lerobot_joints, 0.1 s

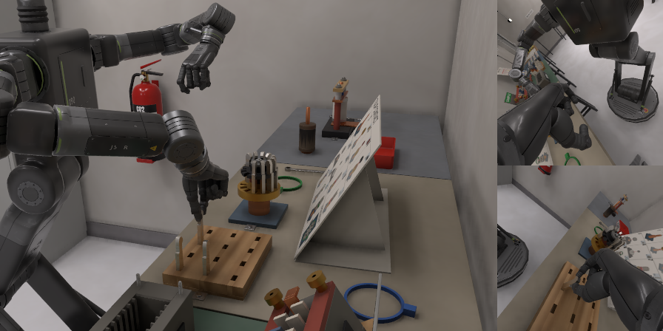R joints 94 70 -106 104 119 -52 -55, 409 -270 998, 0 0 -100, 25 97 0, 3, tips 15 34 124, 16 60 125, 6 44 70, -10 40 62, -21 40 56. L joints 91 54 -75 108 129 -88 -63, 339 170 1152, 0 0 -100, 51 86 0, 30, tips 16 -16 107, 16 -78 108, 6 -43 74, -10 -40 66, -21 -39 59. Torso joints 377. Base. Camera 554 -1136 1430, -5 93 -36, 100 5 -1
{"right_j1.pos": 93.7, "right_j2.pos": 69.9, "right_j3.pos": -106.1, "right_j4.pos": 103.9, "right_j5.pos": 118.7, "right_j6.pos": -51.9, "right_j7.pos": -55.3, "right_grip.pos": 3, "right_thumb_x.pos": 14.9, "right_thumb_y.pos": 33.6, "right_thumb_z.pos": 124.1, "right_index_x.pos": 16.2, "right_index_y.pos": 60.1, "right_index_z.pos": 125.1, "right_middle_x.pos": 6.3, "right_middle_y.pos": 43.7, "right_middle_z.pos": 70.2, "right_ring_x.pos": -9.6, "right_ring_y.pos": 40.2, "right_ring_z.pos": 61.9, "right_little_x.pos": -20.8, "right_little_y.pos": 39.6, "right_little_z.pos": 56.1, "left_j1.pos": 91.5, "left_j2.pos": 54.4, "left_j3.pos": -75.3, "left_j4.pos": 107.8, "left_j5.pos": 129.2, "left_j6.pos": -88.3, "left_j7.pos": -62.6, "left_grip.pos": 31, "left_thumb_x.pos": 16.2, "left_thumb_y.pos": -16.3, "left_thumb_z.pos": 106.9, "left_index_x.pos": 16.5, "left_index_y.pos": -78.1, "left_index_z.pos": 107.8, "left_middle_x.pos": 6.1, "left_middle_y.pos": -43.5, "left_middle_z.pos": 74.0, "left_ring_x.pos": -9.7, "left_ring_y.pos": -40.3, "left_ring_z.pos": 66.1, "left_little_x.pos": -21.4, "left_little_y.pos": -38.9, "left_little_z.pos": 59.4, "t1.pos": 377.4, "forward.pos": 0.0, "left.pos": 0.0, "turn_left.pos": 0.0}

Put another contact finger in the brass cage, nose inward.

{"right_j1.pos": 97.4, "right_j2.pos": 70.3, "right_j3.pos": -104.9, "right_j4.pos": 106.5, "right_j5.pos": 115.6, "right_j6.pos": -52.4, "right_j7.pos": -44.8, "right_grip.pos": 0, "right_thumb_x.pos": 16.7, "right_thumb_y.pos": 50.4, "right_thumb_z.pos": 118.4, "right_index_x.pos": 18.5, "right_index_y.pos": 44.7, "right_index_z.pos": 119.4, "right_middle_x.pos": 6.3, "right_middle_y.pos": 43.7, "right_middle_z.pos": 67.2, "right_ring_x.pos": -9.7, "right_ring_y.pos": 40.2, "right_ring_z.pos": 58.9, "right_little_x.pos": -20.8, "right_little_y.pos": 39.6, "right_little_z.pos": 54.0, "left_j1.pos": 91.4, "left_j2.pos": 54.4, "left_j3.pos": -75.3, "left_j4.pos": 107.8, "left_j5.pos": 129.2, "left_j6.pos": -88.3, "left_j7.pos": -62.6, "left_grip.pos": 31, "left_thumb_x.pos": 16.2, "left_thumb_y.pos": -16.1, "left_thumb_z.pos": 106.9, "left_index_x.pos": 16.5, "left_index_y.pos": -78.2, "left_index_z.pos": 107.8, "left_middle_x.pos": 6.1, "left_middle_y.pos": -43.4, "left_middle_z.pos": 73.2, "left_ring_x.pos": -9.7, "left_ring_y.pos": -40.3, "left_ring_z.pos": 66.2, "left_little_x.pos": -21.5, "left_little_y.pos": -38.9, "left_little_z.pos": 59.8, "t1.pos": 377.5, "forward.pos": 0.1, "left.pos": 0.0, "turn_left.pos": 0.0}
